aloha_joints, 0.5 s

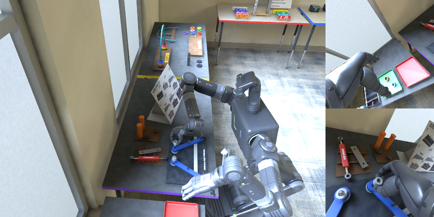R joints 116 22 -113 121 67 -95 155, 460 -90 96, 16 13 -98, 64 -77 0, 18, tips 15 30 124, 24 63 125, 6 62 126, -10 43 56, -22 42 50. L joints 111 76 -55 90 91 -100 4, 451 460 371, 0 0 -100, -98 21 0, 96, tips 15 12 123, 21 -106 124, 4 -106 125, -13 -107 122, -28 -104 102. Torso joints 184. Base. Camera 664 1043 1313, -8 -77 -63, -99 10 0
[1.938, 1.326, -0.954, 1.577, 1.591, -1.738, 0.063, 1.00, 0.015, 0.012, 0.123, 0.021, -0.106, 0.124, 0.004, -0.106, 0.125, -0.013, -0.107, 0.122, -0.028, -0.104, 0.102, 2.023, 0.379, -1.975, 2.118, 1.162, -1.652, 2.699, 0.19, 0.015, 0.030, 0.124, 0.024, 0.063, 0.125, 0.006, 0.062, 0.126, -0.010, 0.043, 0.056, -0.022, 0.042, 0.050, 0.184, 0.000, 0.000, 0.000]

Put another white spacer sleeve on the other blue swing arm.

[1.937, 1.326, -0.954, 1.577, 1.592, -1.737, 0.063, 1.00, 0.015, 0.012, 0.123, 0.021, -0.106, 0.124, 0.004, -0.106, 0.125, -0.013, -0.107, 0.122, -0.028, -0.104, 0.102, 1.995, 0.360, -2.012, 2.106, 1.126, -1.630, 2.727, 0.03, 0.016, 0.046, 0.119, 0.023, 0.056, 0.123, 0.006, 0.054, 0.122, -0.010, 0.042, 0.056, -0.021, 0.042, 0.051, 0.184, 0.000, 0.000, 0.000]
